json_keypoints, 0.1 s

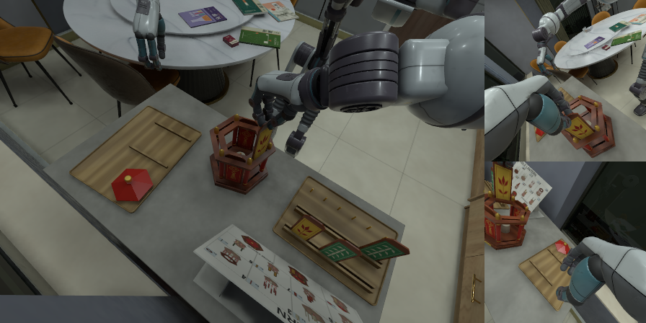R 565 -360 252, 0 0 -100, 91 41 0, 38, tips 22 29 153, 34 87 155, 9 88 155. L 620 91 322, -1 -7 -100, 21 97 -7, 0, tips 21 -48 153, 33 -67 154, 8 -67 154. Base. Camera 970 216 704, -48 -24 -85, -57 81 9
{"right": {"points": [565.0, -360.1, 372.1, 538.3, -371.9, 252.2, 591.0, -348.1, 252.1], "thumb": [21.7, 28.9, 152.8], "index": [33.8, 86.8, 154.6], "middle": [9.1, 87.5, 154.6]}, "left": {"points": [621.3, 99.8, 441.8, 621.8, 100.7, 321.4, 617.6, 81.2, 322.9], "thumb": [21.1, -48.0, 152.6], "index": [32.8, -67.0, 154.0], "middle": [8.0, -66.8, 154.0]}, "base": [0.0, 0.0, 0.000]}

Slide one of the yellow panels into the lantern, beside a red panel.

{"right": {"points": [565.3, -360.1, 372.1, 538.6, -371.9, 252.2, 591.3, -348.0, 252.1], "thumb": [21.7, 29.0, 152.8], "index": [33.2, 86.4, 154.1], "middle": [9.1, 87.7, 154.7]}, "left": {"points": [622.1, 99.3, 404.8, 621.7, 101.0, 284.4, 617.5, 81.1, 285.9], "thumb": [23.5, -71.0, 143.6], "index": [30.6, -54.9, 149.0], "middle": [8.0, -55.8, 148.5]}, "base": [0.1, 0.1, 0.000]}
